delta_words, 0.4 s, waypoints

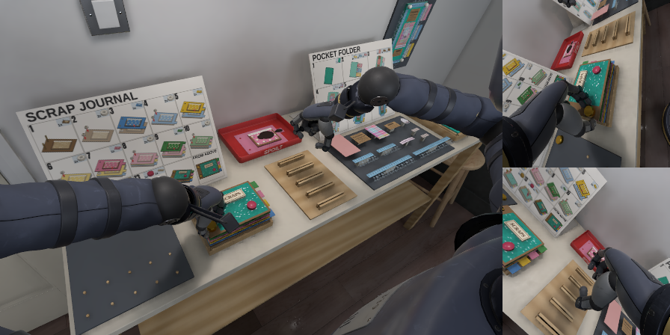R 172 426 541, 0 100 0, -71 1 70, 24, tips 17 20 106, 17 74 108, 7 44 74, -10 40 66, -22 39 60. L -63 519 350, 0 100 0, -36 0 -93, 31, tips 15 -23 124, 24 -69 125, 6 -70 125, -10 -40 66, -21 -39 59. Base. Camera 598, 4 69 72, 100 -6 0

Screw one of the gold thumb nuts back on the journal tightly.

R right 1 open 1i500500500m500500500r500500500l501500500 L right 0 ccw 33 close 1t500500500i500500500m500500500r500500500l501501500 B500500500
